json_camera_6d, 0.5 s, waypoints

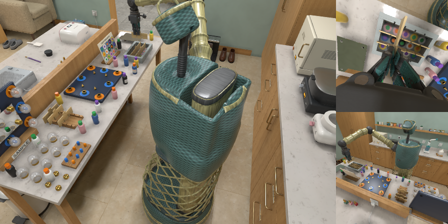R -245 -625 1842, 2 73 69, -25 67 -70, 3. Base. Camera 1015, 2 -71 -70
{"arm": {"position": [-0.245, -0.625, 1.842], "rotation": [0.967, 0.162, -0.195, -0.253, 0.667, -0.701], "gripper": 0.003}, "base": [0.000, 0.000, 0.000]}

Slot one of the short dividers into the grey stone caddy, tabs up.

{"arm": {"position": [-0.240, -0.603, 1.888], "rotation": [0.959, 0.185, -0.215, -0.283, 0.668, -0.688], "gripper": 0.000}, "base": [0.000, 0.000, 0.000]}
